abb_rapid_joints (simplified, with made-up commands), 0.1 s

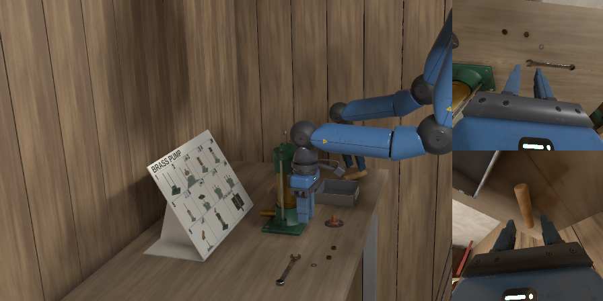R joints 18 18 60 -19 -84 109, 462 -417 847, -20 -28 -94, 82 -57 0, 52. L joints 0 8 86 1 -94 -6, 492 214 904, 1 -1 -100, 10 100 -1, 30. Torso joints 830. Base. Camera 141 1584 1497, 37 -89 -27, -93 -37 -6
T_ROB_R: MoveAbsJ [18.0,17.7,60.3,-19.2,-84.4,109.5], v10, fine, tool0;
T_ROB_R: g_MoveTo 51.6;
T_ROB_L: MoveAbsJ [0.2,8.3,86.0,0.7,-93.6,-5.7], v10, fine, tool0;
T_ROB_L: g_MoveTo 29.6;
Set_torso [829.9];
Set_base [0.0,0.0,0.0];

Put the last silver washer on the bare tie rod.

T_ROB_L: MoveAbsJ [3.4,6.3,81.9,0.2,-88.0,-11.0], v300, fine, tool0;
Set_base [0.0,0.1,0.0];
